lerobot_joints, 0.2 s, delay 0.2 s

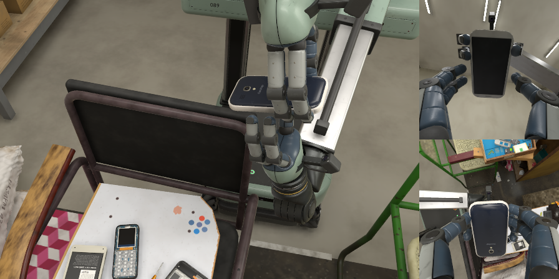R joints -9 114 222 18 -106 25, 647 -5 398, 8 32 -95, 98 -18 2, 58, tips 0 -37 145, 12 37 146, -12 37 146. L joints -13 70 237 162 -108 -9, 642 -42 368, -3 -29 96, -99 17 2, 76, tips 0 47 146, 12 -46 147, -12 -46 147. Torso joints 553. Camera 1014 -54 739, -61 -12 -78, -19 98 0
{"right_j1.pos": -8.6, "right_j2.pos": 114.5, "right_j3.pos": 222.3, "right_j4.pos": 18.3, "right_j5.pos": -106.2, "right_j6.pos": 25.2, "right_grip.pos": 46, "right_thumb_x.pos": 0.0, "right_thumb_y.pos": -37.4, "right_thumb_z.pos": 145.0, "right_index_x.pos": 11.5, "right_index_y.pos": 37.5, "right_index_z.pos": 146.3, "right_middle_x.pos": -11.5, "right_middle_y.pos": 37.5, "right_middle_z.pos": 146.4, "left_j1.pos": -13.1, "left_j2.pos": 69.7, "left_j3.pos": 236.8, "left_j4.pos": 162.1, "left_j5.pos": -107.5, "left_j6.pos": -9.3, "left_grip.pos": 60, "left_thumb_x.pos": 0.0, "left_thumb_y.pos": 46.8, "left_thumb_z.pos": 145.8, "left_index_x.pos": 11.5, "left_index_y.pos": -45.9, "left_index_z.pos": 146.7, "left_middle_x.pos": -11.5, "left_middle_y.pos": -45.9, "left_middle_z.pos": 146.7, "t1.pos": 553.5}

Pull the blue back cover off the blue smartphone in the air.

{"right_j1.pos": -8.6, "right_j2.pos": 114.5, "right_j3.pos": 222.4, "right_j4.pos": 18.3, "right_j5.pos": -106.2, "right_j6.pos": 25.2, "right_grip.pos": 34, "right_thumb_x.pos": 0.0, "right_thumb_y.pos": -8.7, "right_thumb_z.pos": 137.1, "right_index_x.pos": 11.5, "right_index_y.pos": 14.7, "right_index_z.pos": 141.5, "right_middle_x.pos": -11.5, "right_middle_y.pos": 14.7, "right_middle_z.pos": 141.4, "left_j1.pos": -13.3, "left_j2.pos": 69.9, "left_j3.pos": 235.5, "left_j4.pos": 162.1, "left_j5.pos": -107.2, "left_j6.pos": -9.3, "left_grip.pos": 54, "left_thumb_x.pos": 0.0, "left_thumb_y.pos": 42.8, "left_thumb_z.pos": 145.8, "left_index_x.pos": 11.5, "left_index_y.pos": -40.9, "left_index_z.pos": 146.7, "left_middle_x.pos": -11.5, "left_middle_y.pos": -40.9, "left_middle_z.pos": 146.7, "t1.pos": 553.5}
